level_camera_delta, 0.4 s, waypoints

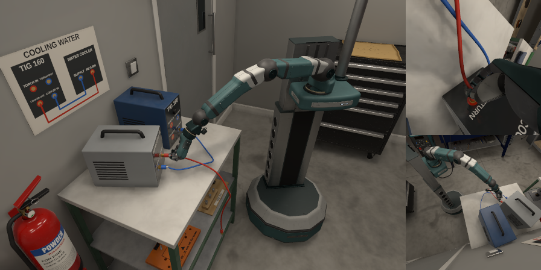R -171 801 937, -72 60 33, -6 43 -90, 0, tips 17 42 123, 19 53 124, 7 45 63. Base. Camera 1725, -2 59 81, 100 3 0

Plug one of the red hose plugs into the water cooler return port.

R502500498500500500500t501520491i501481491m500500500
